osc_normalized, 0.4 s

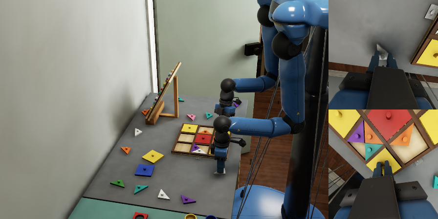R 295 -33 841, 10 21 -97, 76 -64 -6, 10. L 317 279 827, 0 0 -100, -17 -99 0, 25. Base. Camera 408 1610 1858, 10 -87 -48, -100 -9 -4

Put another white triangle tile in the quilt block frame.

[0.019, -0.024, -0.012, -0.040, -0.029, 0.003, 0.99, -0.002, 0.006, -0.035, -0.001, 0.002, 0.014, 1.00, 0.000, 0.000, 0.000]
